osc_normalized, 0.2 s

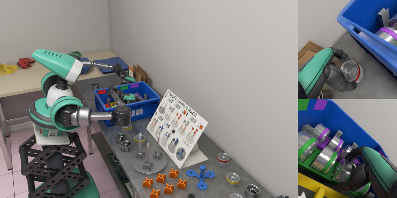R 556 4 53, 27 -1 -96, 96 -1 27, 70, tips 14 2 124, 24 87 125, 6 87 126, -11 43 56, -22 41 51. L 652 261 41, 0 0 -100, -99 17 0, 64, tips 15 -7 124, 24 -85 125, 6 -88 125, -10 -40 66, -21 -39 59. Base. Camera -84 -1572 1059, 38 79 -49, 90 -43 1

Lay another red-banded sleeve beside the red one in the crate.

[0.000, 0.000, 0.000, 0.000, 0.000, 0.000, -0.47, 0.000, 0.000, 0.000, 0.000, 0.000, 0.000, 0.000, 0.000, 0.000, 0.000, 0.000, 0.000, 0.000, 0.000, 0.000, 0.000, 0.000, 0.000, 0.000, 0.000, 0.000, 0.03, 0.006, -0.089, -0.001, 0.003, 0.049, -0.006, 0.000, 0.040, -0.004, 0.000, -0.001, -0.014, -0.001, 0.000, -0.019, 0.000, 0.000, 0.000]
